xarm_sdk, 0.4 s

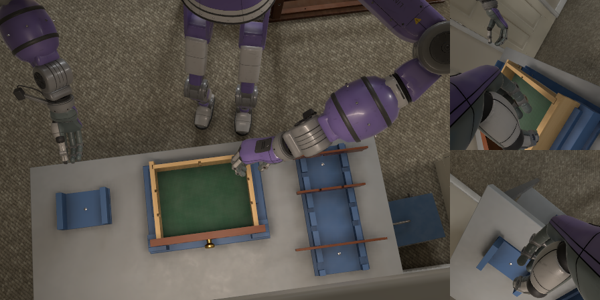R 468 -334 111, 94 27 -20, -17 -15 -97, 16, tips 15 31 125, 22 62 125, 4 62 125, -12 63 122. L 416 146 146, 32 0 -95, 3 100 1, 26, tips 15 -26 124, 21 -67 125, 4 -67 125, -12 -68 122. Base. Camera 622 112 1193, -22 -4 -98, -16 99 0
right.set_servo_cartesian([467.8, -333.8, 110.8, -101.8, -5.3, -73.1])
right.set_gripper_position(142)
right.move_thumb(14.7, 31.3, 124.7)
right.move_index(21.5, 62.5, 125.1)
right.move_middle(3.7, 62.2, 125.1)
right.move_ring(-12.1, 62.6, 121.5)
left.set_servo_cartesian([415.6, 145.6, 146.2, 179.4, 18.7, 178.0])
left.set_gripper_position(230)
left.move_thumb(15.2, -26.1, 124.2)
left.move_index(21.4, -67.1, 125.2)
left.move_middle(3.7, -67.2, 125.1)
left.move_ring(-12.4, -67.7, 121.7)
base.move(0.0, 0.0, 0.0)

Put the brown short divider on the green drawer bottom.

right.set_servo_cartesian([467.9, -333.7, 110.8, -101.8, -5.3, -73.1])
right.move_thumb(14.6, 31.4, 124.7)
right.move_index(21.5, 62.6, 125.1)
right.move_middle(3.7, 62.2, 125.0)
right.move_ring(-12.1, 62.7, 121.6)
left.set_servo_cartesian([418.2, 203.2, 147.4, 185.8, 18.0, 204.9])
left.set_gripper_position(232)
left.move_thumb(15.1, -26.2, 124.2)
left.move_index(21.3, -67.0, 125.2)
left.move_middle(3.7, -66.8, 125.6)
base.move(0.0, -0.2, 0.0)
